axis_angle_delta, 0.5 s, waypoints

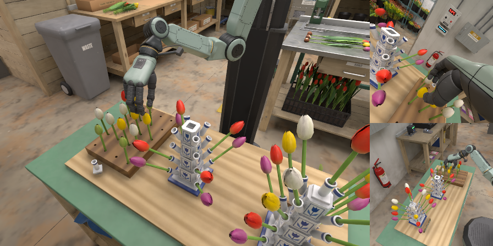R 573 -254 1019, 18 3 -98, 98 0 18, 42, tips 19 26 149, 30 87 150, 9 87 150, -13 49 80. Camera 1029 113 1431, -68 -32 -66, -41 91 -2

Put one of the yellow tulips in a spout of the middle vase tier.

position: 0.0 0.0 -1.4; rotation: 0.25 0.97 -0.04 0.5; gripper: 3.6; thumb: 0.0 0.4 0.0; index: 0.0 -0.4 0.0; middle: 0.0 -0.4 0.0; ring: 0.0 0.0 0.0
